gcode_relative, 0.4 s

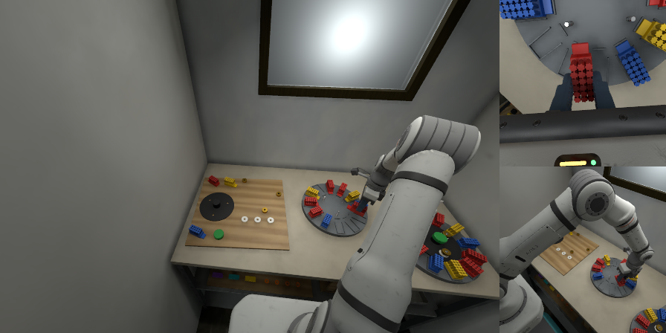R 555 -264 114, -9 10 -99, 87 -48 -13, 25. Base. Camera 7 158 807, 73 8 -67, 10 -99 0

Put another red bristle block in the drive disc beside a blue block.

G91 G1 X4.9 Y-17.3 Z-7.9 A0.1 B0.0 C-0.3 S16.7
